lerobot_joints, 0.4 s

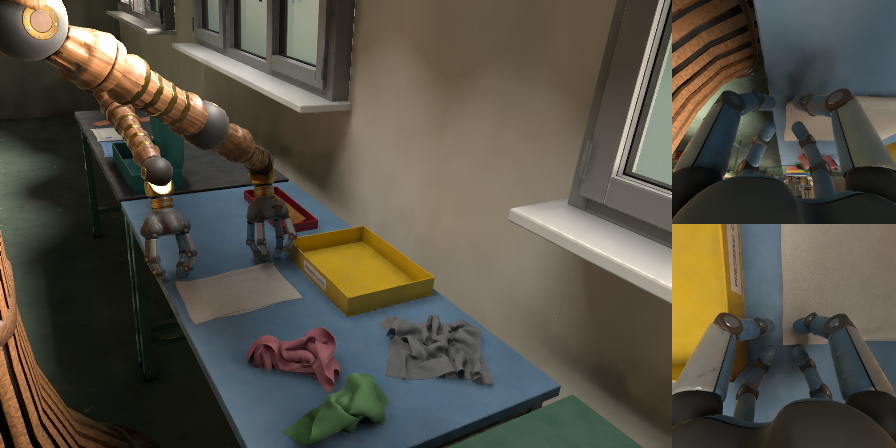R joints -23 58 -85 28 56 -84 -76, 663 111 38, 0 -40 -91, -70 65 -29, 43, tips 0 -31 179, 31 0 179, 0 31 179, -30 0 178. L joints 64 63 -142 119 43 -43 -59, 363 109 40, 0 -41 -91, 71 64 -29, 43, tips 0 31 179, 30 0 179, 0 -31 179, -31 0 179. Torso joints 547. Base. Camera 63 -1271 808, 46 79 -40, 87 -48 6
{"right_j1.pos": -22.9, "right_j2.pos": 58.0, "right_j3.pos": -84.9, "right_j4.pos": 28.4, "right_j5.pos": 55.7, "right_j6.pos": -84.3, "right_j7.pos": -76.4, "right_grip.pos": 22, "right_thumb_x.pos": 0.0, "right_thumb_y.pos": -31.5, "right_thumb_z.pos": 179.1, "right_index_x.pos": 31.3, "right_index_y.pos": -0.1, "right_index_z.pos": 178.5, "right_middle_x.pos": 0.0, "right_middle_y.pos": 31.5, "right_middle_z.pos": 178.9, "right_ring_x.pos": -30.1, "right_ring_y.pos": 0.2, "right_ring_z.pos": 178.2, "left_j1.pos": 64.2, "left_j2.pos": 63.3, "left_j3.pos": -141.9, "left_j4.pos": 119.0, "left_j5.pos": 42.9, "left_j6.pos": -43.2, "left_j7.pos": -59.2, "left_grip.pos": 22, "left_thumb_x.pos": 0.0, "left_thumb_y.pos": 31.4, "left_thumb_z.pos": 179.1, "left_index_x.pos": 30.1, "left_index_y.pos": 0.0, "left_index_z.pos": 178.8, "left_middle_x.pos": -0.1, "left_middle_y.pos": -31.3, "left_middle_z.pos": 179.2, "left_ring_x.pos": -31.3, "left_ring_y.pos": -0.1, "left_ring_z.pos": 178.9, "t1.pos": 546.7, "forward.pos": 0.0, "left.pos": 0.0, "turn_left.pos": 0.0}

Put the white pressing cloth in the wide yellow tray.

{"right_j1.pos": -22.0, "right_j2.pos": 57.9, "right_j3.pos": -85.2, "right_j4.pos": 30.0, "right_j5.pos": 55.5, "right_j6.pos": -84.8, "right_j7.pos": -75.7, "right_grip.pos": 23, "right_thumb_x.pos": 0.0, "right_thumb_y.pos": -32.3, "right_thumb_z.pos": 179.2, "right_index_x.pos": 31.8, "right_index_y.pos": -0.2, "right_index_z.pos": 178.8, "right_middle_x.pos": 0.0, "right_middle_y.pos": 32.1, "right_middle_z.pos": 178.9, "right_ring_x.pos": -31.3, "right_ring_y.pos": 0.1, "right_ring_z.pos": 178.6, "left_j1.pos": 64.2, "left_j2.pos": 63.3, "left_j3.pos": -141.9, "left_j4.pos": 119.0, "left_j5.pos": 43.0, "left_j6.pos": -43.2, "left_j7.pos": -59.2, "left_grip.pos": 23, "left_thumb_x.pos": 0.0, "left_thumb_y.pos": 32.0, "left_thumb_z.pos": 179.0, "left_index_x.pos": 32.2, "left_index_y.pos": 0.2, "left_index_z.pos": 178.8, "left_middle_x.pos": 0.0, "left_middle_y.pos": -32.2, "left_middle_z.pos": 179.1, "left_ring_x.pos": -32.0, "left_ring_y.pos": -0.1, "left_ring_z.pos": 179.5, "t1.pos": 546.7, "forward.pos": 0.0, "left.pos": 0.0, "turn_left.pos": 0.0}
